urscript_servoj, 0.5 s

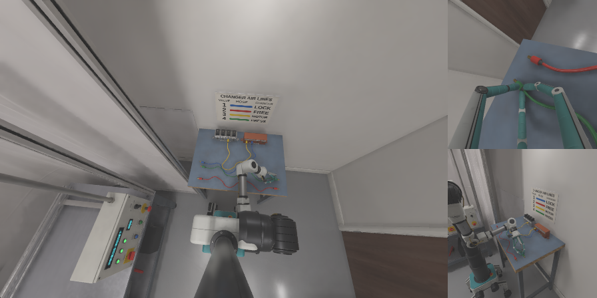R joints -2 -11 -6 96 -59 -100 -88, 382 -351 15, -5 -74 -67, 5 67 -74, 9, tips 0 -14 199, 9 4 200, -9 4 200. Torso joints 506. Base. Camera 36 1 1151, 45 4 -89, 9 -100 0
servoj([-0.0304, -0.1886, -0.1085, 1.6822, -1.0377, -1.7470, -1.5403])
rq_move(241)
set_thumb([0.000, -0.014, 0.199])
set_index([0.009, 0.004, 0.200])
set_middle([-0.009, 0.004, 0.200])
set_torso([0.506])
set_base([0.000, 0.000, 0.0000])

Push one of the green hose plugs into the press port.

servoj([-0.0160, -0.1919, -0.1132, 1.7263, -1.0496, -1.7827, -1.5882])
rq_move(255)
set_thumb([0.000, -0.014, 0.200])
set_index([-0.002, 0.002, 0.197])
set_middle([0.002, 0.002, 0.197])
set_base([0.000, 0.000, -0.0001])
